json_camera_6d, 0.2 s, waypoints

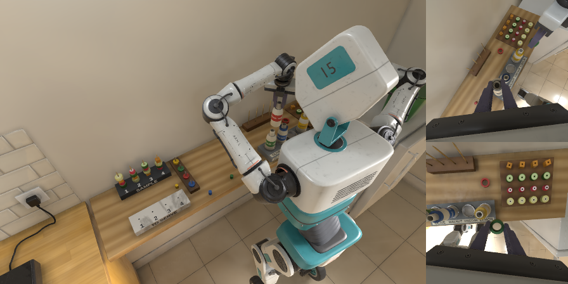R 536 -171 1224, 5 70 72, 94 -27 21, 39. L 296 -169 1091, 17 40 90, 94 21 -27, 22. Base. Camera 921, -4 -70 -71
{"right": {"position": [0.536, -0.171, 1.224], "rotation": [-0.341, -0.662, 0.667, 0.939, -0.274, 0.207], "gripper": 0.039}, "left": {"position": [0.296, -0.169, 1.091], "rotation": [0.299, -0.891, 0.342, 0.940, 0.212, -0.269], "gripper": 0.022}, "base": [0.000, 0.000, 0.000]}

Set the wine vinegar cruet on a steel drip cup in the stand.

{"right": {"position": [0.536, -0.170, 1.224], "rotation": [-0.340, -0.662, 0.668, 0.939, -0.273, 0.208], "gripper": 0.029}, "left": {"position": [0.343, -0.186, 1.107], "rotation": [0.412, -0.862, 0.297, 0.885, 0.300, -0.357], "gripper": 0.000}, "base": [0.000, 0.000, 0.000]}
